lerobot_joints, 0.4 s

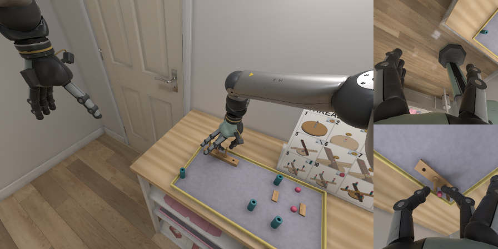R joints 106 10 -122 67 -69 25 39, 644 -104 88, 0 0 -100, -32 95 0, 21, tips 0 -20 145, 23 102 129, 0 18 147, -23 103 129. L joints -15 143 25 103 -76 49 -141, 470 368 354, 0 0 -100, 0 -100 0, 126, tips 0 76 145, 23 -74 147, 0 -74 147, -23 -74 147. Torso joints 727. Base. Camera 140 11 614, 77 9 -64, 11 -99 0
{"right_j1.pos": 105.7, "right_j2.pos": 10.0, "right_j3.pos": -121.6, "right_j4.pos": 66.7, "right_j5.pos": -68.7, "right_j6.pos": 25.1, "right_j7.pos": 38.7, "right_grip.pos": 17, "right_thumb_x.pos": 0.0, "right_thumb_y.pos": -20.2, "right_thumb_z.pos": 144.8, "right_index_x.pos": 23.0, "right_index_y.pos": 102.4, "right_index_z.pos": 129.2, "right_middle_x.pos": 0.0, "right_middle_y.pos": 18.5, "right_middle_z.pos": 146.8, "right_ring_x.pos": -23.0, "right_ring_y.pos": 102.6, "right_ring_z.pos": 129.1, "left_j1.pos": -14.9, "left_j2.pos": 143.2, "left_j3.pos": 24.9, "left_j4.pos": 102.7, "left_j5.pos": -75.8, "left_j6.pos": 49.2, "left_j7.pos": -141.4, "left_grip.pos": 100, "left_thumb_x.pos": 0.0, "left_thumb_y.pos": 75.7, "left_thumb_z.pos": 144.9, "left_index_x.pos": 23.0, "left_index_y.pos": -74.1, "left_index_z.pos": 146.5, "left_middle_x.pos": 0.0, "left_middle_y.pos": -74.1, "left_middle_z.pos": 146.5, "left_ring_x.pos": -23.0, "left_ring_y.pos": -74.1, "left_ring_z.pos": 146.5, "t1.pos": 726.9, "forward.pos": 0.0, "left.pos": 0.0, "turn_left.pos": 0.0}

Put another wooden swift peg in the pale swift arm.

{"right_j1.pos": 102.5, "right_j2.pos": 9.5, "right_j3.pos": -122.1, "right_j4.pos": 65.4, "right_j5.pos": -66.9, "right_j6.pos": 23.2, "right_j7.pos": 38.6, "right_grip.pos": 17, "right_thumb_x.pos": 0.0, "right_thumb_y.pos": -20.0, "right_thumb_z.pos": 144.8, "right_index_x.pos": 23.0, "right_index_y.pos": 102.6, "right_index_z.pos": 128.9, "right_middle_x.pos": 0.0, "right_middle_y.pos": 18.7, "right_middle_z.pos": 146.1, "right_ring_x.pos": -23.0, "right_ring_y.pos": 102.5, "right_ring_z.pos": 129.8, "left_j1.pos": -14.8, "left_j2.pos": 143.2, "left_j3.pos": 24.9, "left_j4.pos": 102.7, "left_j5.pos": -75.8, "left_j6.pos": 49.2, "left_j7.pos": -141.4, "left_grip.pos": 100, "left_thumb_x.pos": 0.0, "left_thumb_y.pos": 75.7, "left_thumb_z.pos": 144.9, "left_index_x.pos": 23.0, "left_index_y.pos": -74.1, "left_index_z.pos": 146.5, "left_middle_x.pos": 0.0, "left_middle_y.pos": -74.1, "left_middle_z.pos": 146.5, "left_ring_x.pos": -23.0, "left_ring_y.pos": -74.1, "left_ring_z.pos": 146.5, "t1.pos": 726.9, "forward.pos": 0.0, "left.pos": 0.2, "turn_left.pos": 0.0}
